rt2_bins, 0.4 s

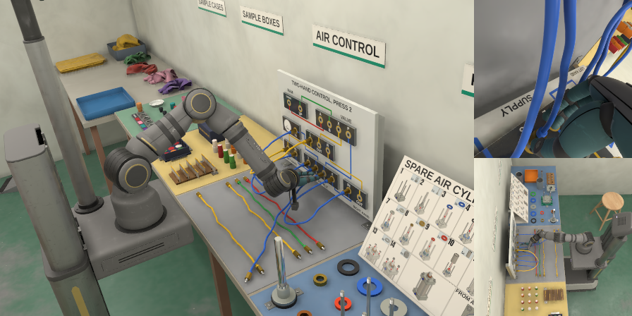R 617 -43 85, 97 -7 -22, 0 95 -32, 22, tips 13 22 105, 17 56 105, 3 56 106. Base. Camera -83 -1125 881, 33 81 -48, 89 -44 -12

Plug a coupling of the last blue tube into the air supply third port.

0 128 127 128 127 117 131 184 128 128 128 128 128 128 128 128 127 128 128 128
